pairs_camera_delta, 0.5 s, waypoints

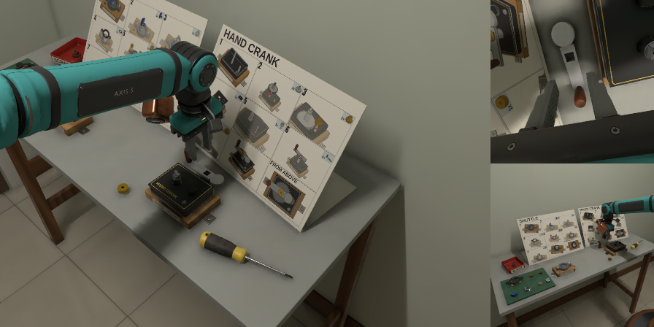R -104 -32 1061, 1 70 72, -70 52 -50, 36. Base. Camera 1602, 0 -71 -71

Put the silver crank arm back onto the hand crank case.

position x=+0 y=+42 z=+44 rotation rx=-1.0 ry=-2.3 rz=-1.5 | base forward=+0 left=+0 turn_left=+0.0
